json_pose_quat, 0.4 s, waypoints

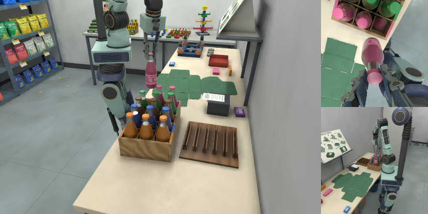R 200 -340 322, -7 21 -98, -94 -35 -1, 26. Base. Camera 142 -1376 655, 9 85 -52, 99 -10 0
{"arm": {"position": [0.200, -0.340, 0.322], "rotation": [0.067, -0.816, 0.567, 0.089], "gripper": 0.026}, "base": [0.000, 0.000, 0.000]}

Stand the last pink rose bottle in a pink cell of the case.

{"arm": {"position": [0.170, -0.388, 0.319], "rotation": [0.061, -0.815, 0.569, 0.090], "gripper": 0.013}}
